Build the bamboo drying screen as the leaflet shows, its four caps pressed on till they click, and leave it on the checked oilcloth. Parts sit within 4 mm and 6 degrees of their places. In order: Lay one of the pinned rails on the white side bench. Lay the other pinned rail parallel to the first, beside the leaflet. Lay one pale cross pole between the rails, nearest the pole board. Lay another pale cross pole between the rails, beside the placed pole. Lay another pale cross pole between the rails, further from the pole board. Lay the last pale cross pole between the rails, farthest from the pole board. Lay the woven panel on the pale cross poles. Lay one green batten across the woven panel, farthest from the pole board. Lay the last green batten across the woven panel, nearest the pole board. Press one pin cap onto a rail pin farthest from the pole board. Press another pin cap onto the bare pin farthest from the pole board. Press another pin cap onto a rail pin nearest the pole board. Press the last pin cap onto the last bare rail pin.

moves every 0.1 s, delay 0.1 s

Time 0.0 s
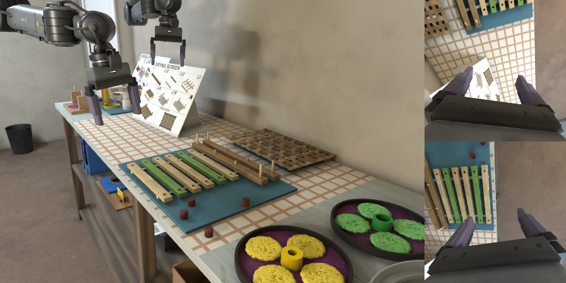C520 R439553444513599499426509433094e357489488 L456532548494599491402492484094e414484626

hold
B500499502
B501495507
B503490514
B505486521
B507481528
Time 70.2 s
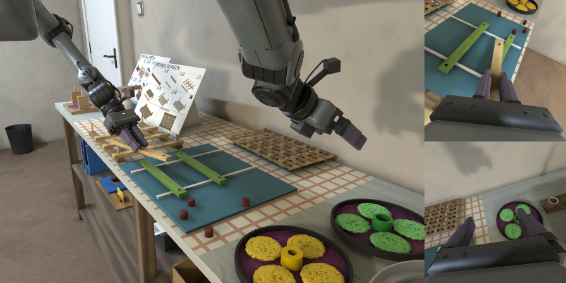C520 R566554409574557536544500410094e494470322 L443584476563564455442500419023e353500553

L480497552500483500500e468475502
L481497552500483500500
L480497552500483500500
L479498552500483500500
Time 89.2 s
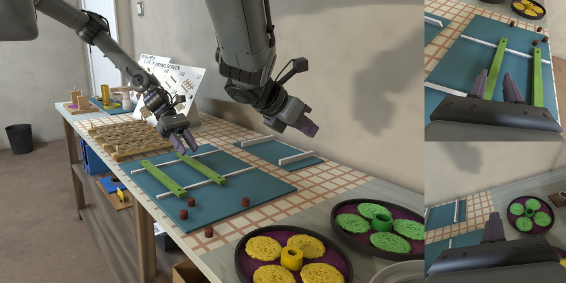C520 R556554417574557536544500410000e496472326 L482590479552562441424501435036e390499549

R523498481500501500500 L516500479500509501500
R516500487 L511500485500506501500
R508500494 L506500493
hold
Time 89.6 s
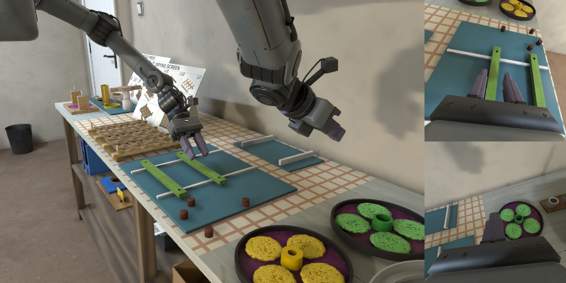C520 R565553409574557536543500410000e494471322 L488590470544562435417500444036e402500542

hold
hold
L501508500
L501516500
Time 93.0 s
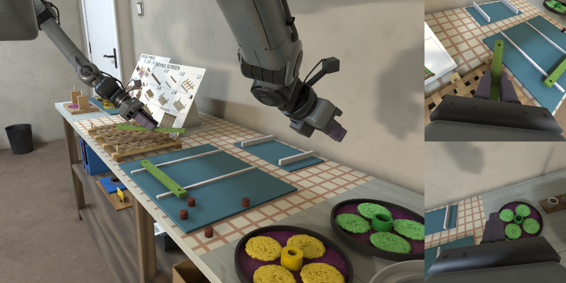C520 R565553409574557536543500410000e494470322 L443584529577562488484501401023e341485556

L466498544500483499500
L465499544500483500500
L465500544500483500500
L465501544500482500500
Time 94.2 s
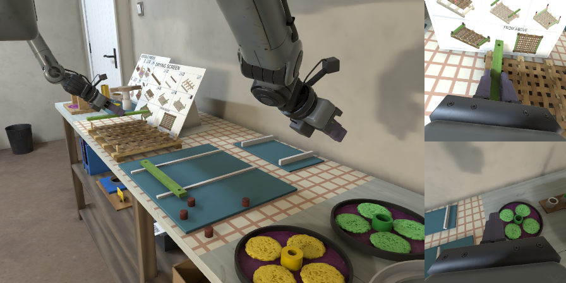C520 R565553409574557536543500410000e494470322 L400584581566562542553501415023e322473551

L498500502500499500500
hold
hold
L500505500
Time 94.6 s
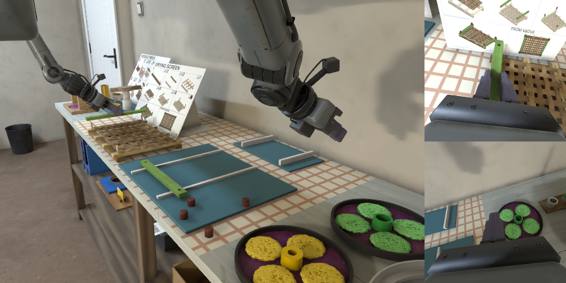C520 R565553409574557535543500410000e494470322 L399585584565562544556500417023e321473550

L500509500
L500510499500500499500
L500509499
L500508500
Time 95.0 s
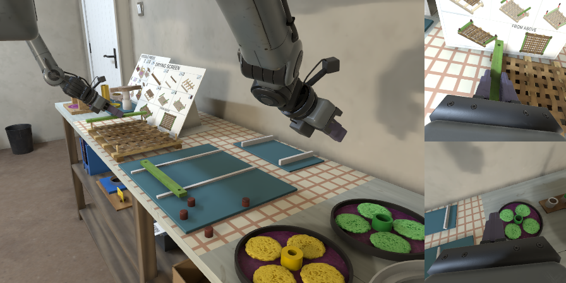C520 R565553409574557535543500410000e494470322 L399588584565561544556500417023e323476551

L500507500
L500505500
hold
hold
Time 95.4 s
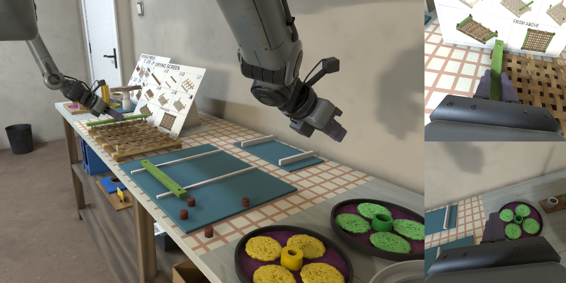C520 R565553409574557535543500410000e494470322 L399591583565561544556500417023e325478552

hold
L500503500
L500506500
L500507500
L500506500500500500513
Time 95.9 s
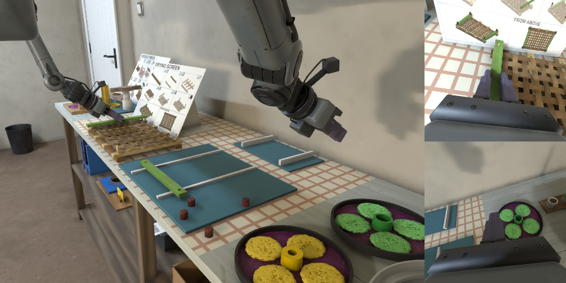C520 R565553409574557535543500410000e494470322 L398592584565561544556500417023e326479552

L500503500
hold
hold
hold
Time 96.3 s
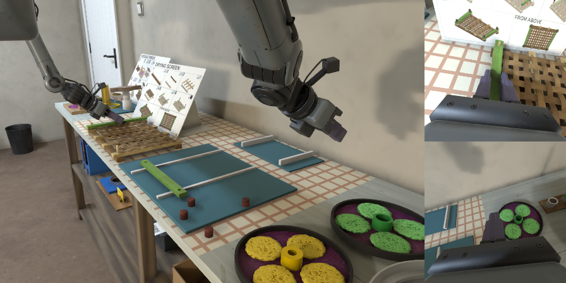C520 R565553409574557536543500410000e494470322 L398593584566561544556500417023e326480552

hold
hold
hold
L501490498
L503481494500501501500
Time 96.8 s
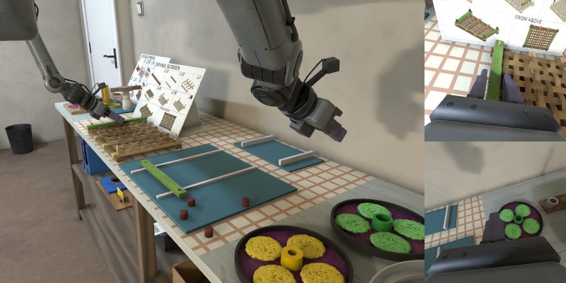C520 R565553409574557536543500410000e494470322 L398593584566561544556500417036e326480552

L510483482500507500500
L519492466500512500500
L525498455500515500500
L526500451500517500500
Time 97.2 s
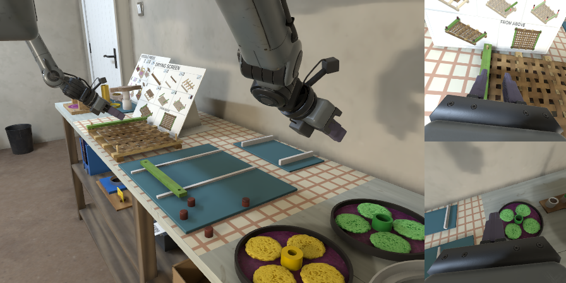C520 R565553409574557536543500410000e494470322 L403587575569562538548500412036e323476551

L526500450500518500500
L526501450500517500500
L527501449499517500500
L526501449499518500500
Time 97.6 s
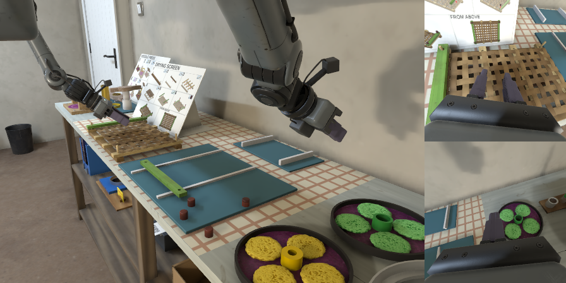C520 R565553409574557535543500410000e494470322 L414587554576562519524501403036e326479552

L525500450500518500500
R500500500 L525500450500517500500e517512504
L525501450500517501500
L525501450500518501500
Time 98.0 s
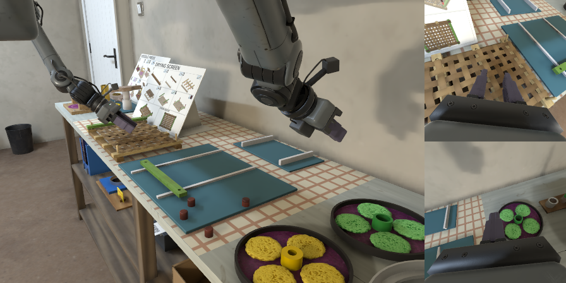C520 R565553409574557535543500410000e494470322 L425588531578562498498500400036e331484553

L524502450500517500500
L524502450500517500500
L524501450500517501500
L524500450500517500500
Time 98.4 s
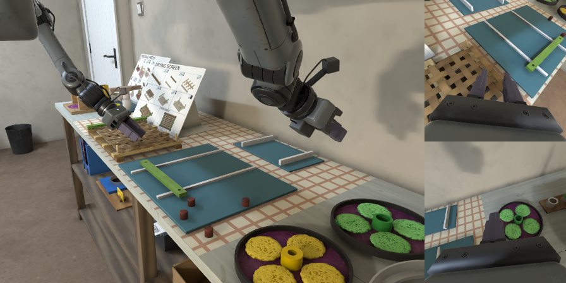C520 R565553409574557535543500410000e494470322 L436589509575563478472501404036e340491554

L523501450499518500500e536515501
L523502450499518501500
L524501451500517501500
L523501451500517500500
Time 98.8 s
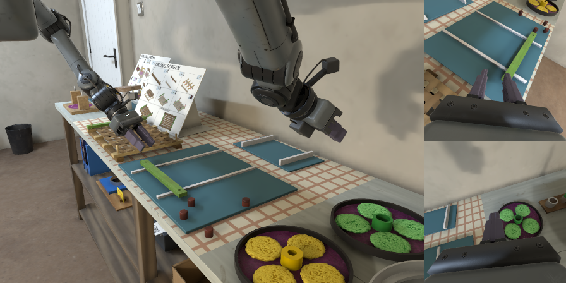C520 R565553409574557535543500410000e494471322 L447589487566563459447500415036e356498554

L522501451500517500500
L522500452500517500500
L520500457500515501500e545508487
L516501464500513501500e540505487
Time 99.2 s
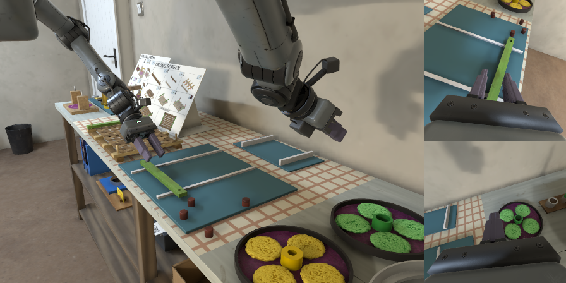C520 R565553409574557535543500410000e494471322 L457589466554563444427500431036e374505550

L512501473500510500500
L508500482500506500500
L503500490500503500500
L501500497
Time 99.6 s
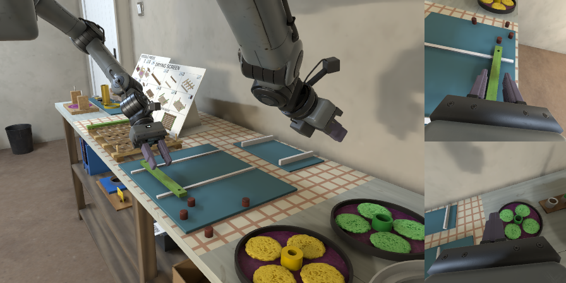C520 R566553409574557535543500410000e494470322 L462590453544563436418500443036e388507545

hold
hold
L500508501500501500500
L500516501
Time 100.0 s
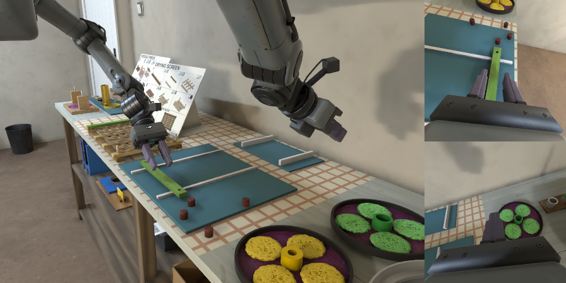C520 R565553409574557536543500410000e494470322 L463590452543563436417500444036e389507545

L500518501
L500515500
L500509500
hold
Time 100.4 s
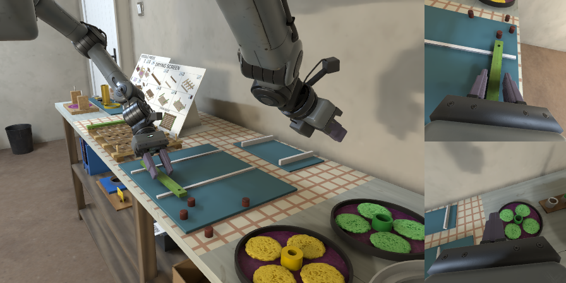C520 R565553409574557535543500410000e494470322 L463597452543563435417500445036e389510543

hold
L500500501500500500464
hold
hold
hold
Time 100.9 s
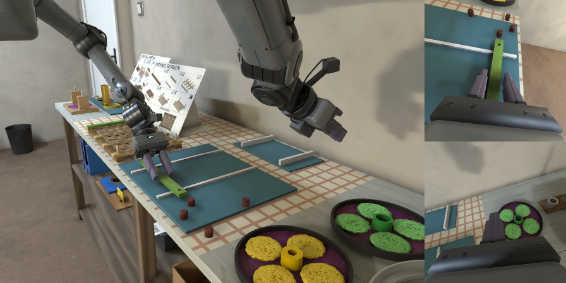C520 R565553409574557536543500410000e494470322 L463597453543563435417500445035e389510542

hold
hold
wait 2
L500489501500499500500
L499479503500497500500
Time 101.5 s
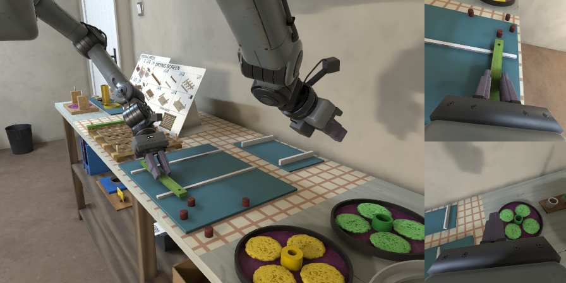C520 R565553409574557536543500410000e494470322 L463597453543563435417500445023e389510542

L498481511500492500500
L497488518500487500500
L495492522500484500500
L494493524500482500500
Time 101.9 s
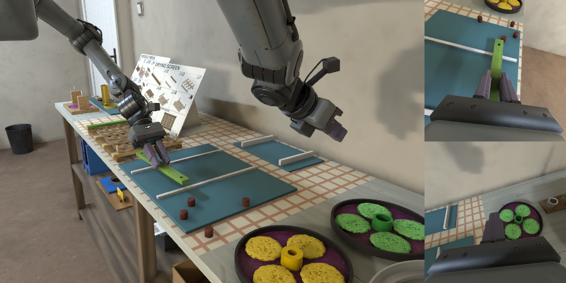C520 R566553409574557536543500410000e494470322 L462590457550563441424500435023e383507547

L494494525500481500500
L494494525500481500500
L494494525500481499500
L494494525500481499500
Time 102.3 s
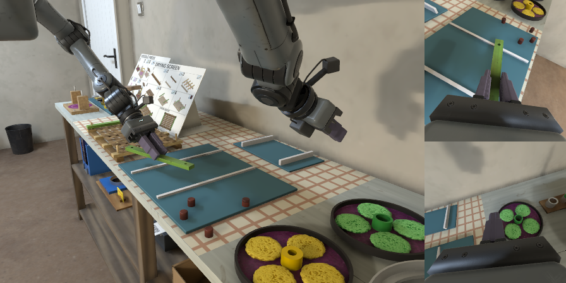C520 R565553409574557536543500410000e494470322 L459587468564563457444500417023e371507549

L493495525500481500500e482499502
L493495526500481500500
L493495526500481500500
L493495526500481500500
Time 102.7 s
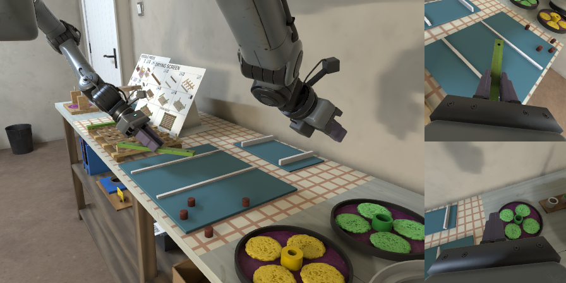C520 R565553409574557536543500410000e494471322 L456585479574563477470500404023e362507550

L493496526500481500500
L493497526500481499500
L492498526500481499500
L491499526500481500500
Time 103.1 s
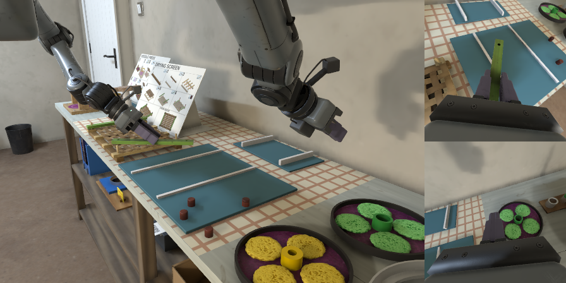C520 R565553409574557536543500410000e494470322 L453583491578563499499500400023e356508549

L491500526501482500500
L491501526501482500500
L491502526500481500500
L491502526500481500500e504511493
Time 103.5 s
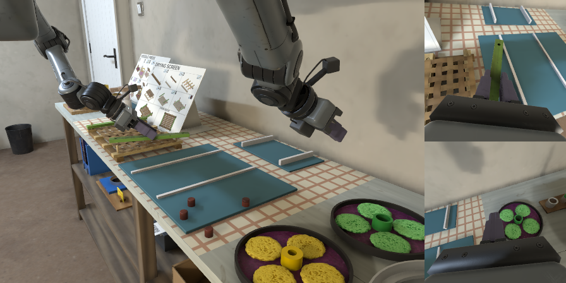C520 R565553409574557536543500410000e494470322 L449583502575563521527500404023e353512546

L492503523501483500500
L494503520501486500500
L495503514500489500500
L496502510500492500500
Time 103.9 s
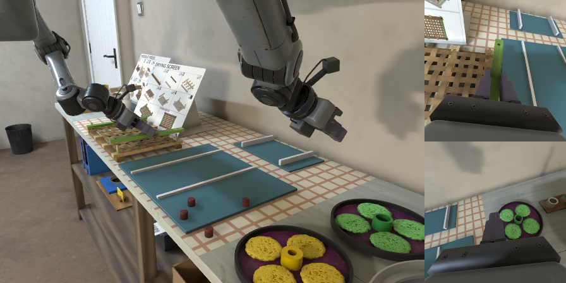C520 R565553409574557535543500410000e494471322 L445584512567563539550500413023e355517544

L498501505
hold
L500500500
L500499500500500500500
L500500500
